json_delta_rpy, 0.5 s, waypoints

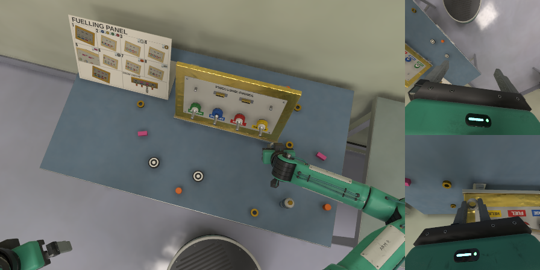R 501 -468 126, 46 -26 -85, 43 90 -4, 26. L 441 237 634, 0 0 -100, 0 100 0, 110. Base. Camera 371 -102 1324, 24 -11 -97, -42 -91 0

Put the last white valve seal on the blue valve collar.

{"right": {"position": {"x": 74.7, "y": 166.0, "z": 55.3}, "rotation": {"roll": -11.4, "pitch": -24.1, "yaw": -5.7}, "grip": 0.00}, "left": {"position": {"x": 0.3, "y": 0.8, "z": -0.3}, "rotation": {"roll": 0.0, "pitch": -0.1, "yaw": 0.0}}}
